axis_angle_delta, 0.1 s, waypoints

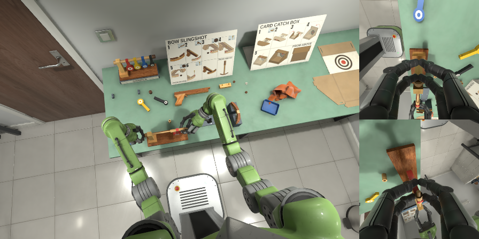R 477 18 987, -27 64 -72, -94 0 35, 0, tips 18 -8 146, 18 5 146, -18 13 146, -18 -15 146. L 483 267 1001, 0 -27 -96, 100 -1 0, 0, tips 19 6 146, 18 -7 146, -18 -8 146, -18 4 146. Base. Camera 233 96 2052, 28 -6 -96, -18 -98 0

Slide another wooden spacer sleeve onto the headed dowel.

right position: 0.1 1.6 0.2; rotation: 0.59 -0.56 0.58 0.2; thumb: 0.0 0.3 -0.1; index: 0.0 -0.4 -0.2; middle: 0.0 -0.6 -0.2; ring: 0.0 0.6 -0.2
left position: 0.1 0.0 0.0; rotation: 0.28 0.16 0.95 0.7; thumb: 0.0 -0.2 -0.1; index: 0.0 0.4 -0.1; middle: 0.0 0.3 -0.1; ring: 0.0 -0.4 -0.2
base: 0.0 0.0 0.0
